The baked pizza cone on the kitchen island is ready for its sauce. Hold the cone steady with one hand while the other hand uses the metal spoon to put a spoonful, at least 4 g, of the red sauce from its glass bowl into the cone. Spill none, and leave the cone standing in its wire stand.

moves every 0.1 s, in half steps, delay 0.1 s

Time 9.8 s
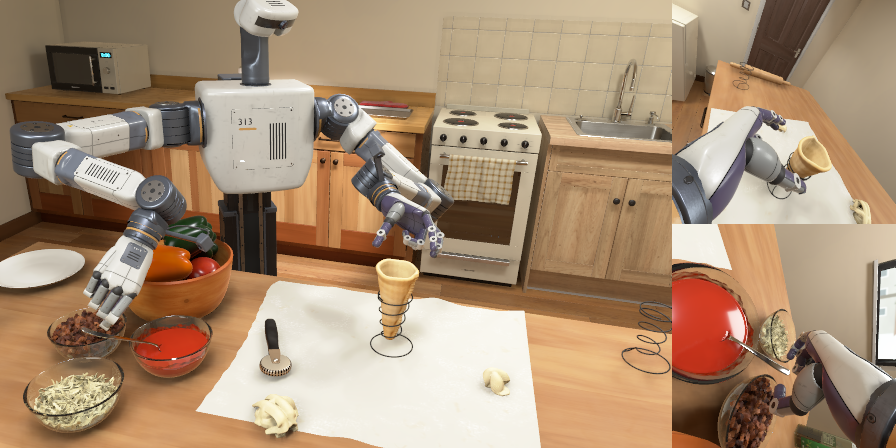C522 R406632454447584491516500401026t516518606i516576607m506543574r490540566l478539560e354577520 L536613496478542412403500525094t515507624i524399625m506398626r490460566l479461560e566628605

hold
R493510497 L497508486t500498500i500502500
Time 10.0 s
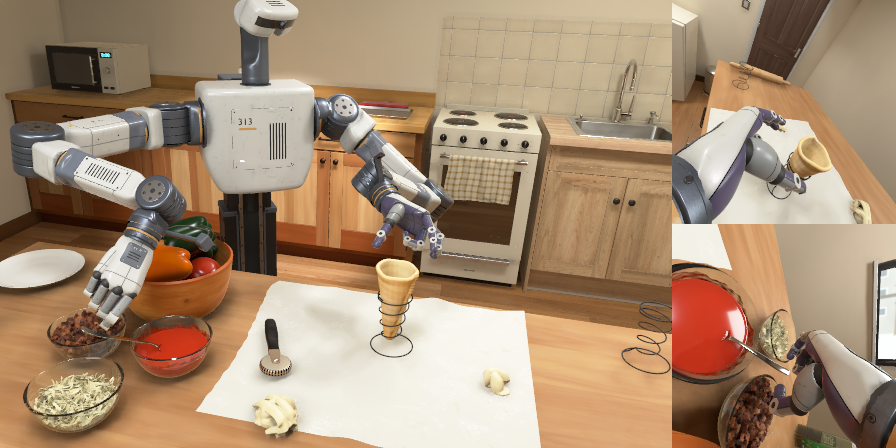C522 R406632454447584491516500401026t516518606i516576607m506543574r490540566l478539560e354577520 L536613496478542412403500525094t515507624i524399625m506398626r490460566l479461560e566628605

R487522497 L491516471t500493501i500504501m500503500r500500499l500500499
R483532496 L486524456t500498500i500502500r499500500l500501500
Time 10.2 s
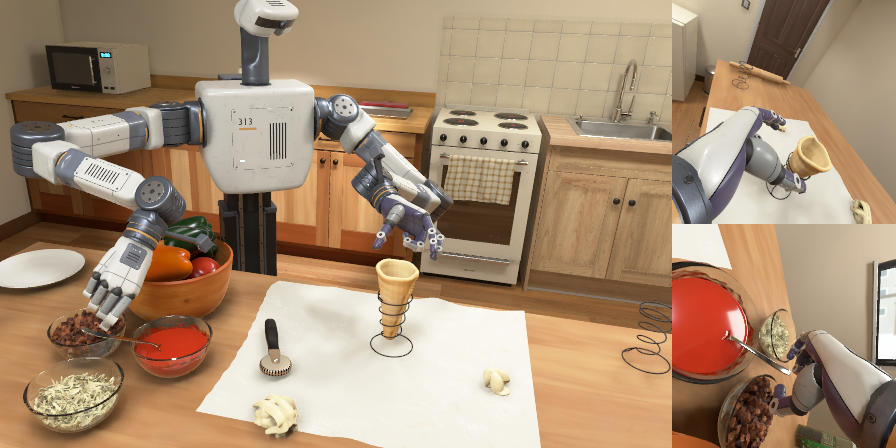C522 R405633454447584491516500401026t516518606i516576607m506543574r490540566l478539560e354577520 L536614495478542412403500525092t515506625i524400625m506398625r490460566l479461560e566628604

R483534496501500498500 L486526450t500493501i500504501m500504500r500500499l500500499e476508469
R485528497 L485530446t500502500i500499500m501500500r500500501l500500501e476506467
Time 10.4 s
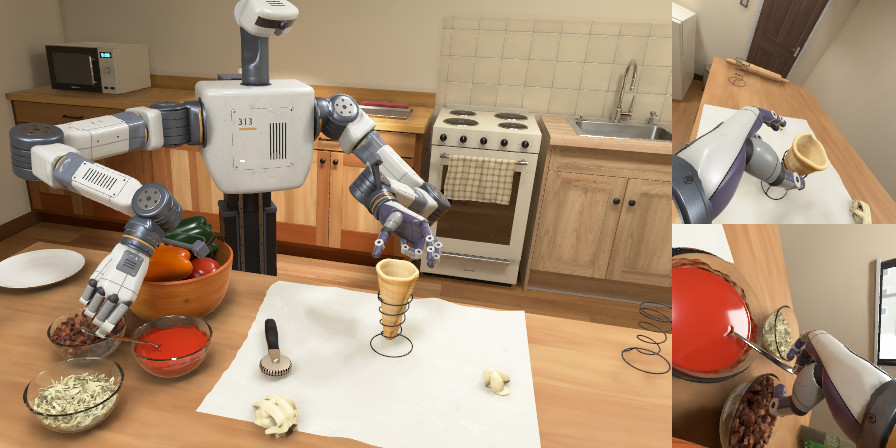C522 R404636454447584491516500401026t516518606i516576607m506543574r490540566l478539560e353578521 L534616490478543412403500525087t515503625i524402626m506401625r490460566l479461559e564630602

R489522498 L486530448i500499500m501500500e473506465
R491518498 L487526454t500504499i500499499e474508469
